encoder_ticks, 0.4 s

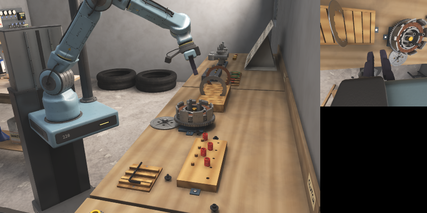R joints -35 32 20 91 -48 55 9, 486 413 162, 36 7 -93, 70 -68 22, 14. Torso joints 482. Base. Camera 1305 -438 460, -73 59 -35, 64 77 -5
1654,2407,2281,3079,1497,2675,2147,14,482,0,0,2048

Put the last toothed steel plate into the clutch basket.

1592,2446,2276,3007,1551,2655,2320,14,482,0,0,2048
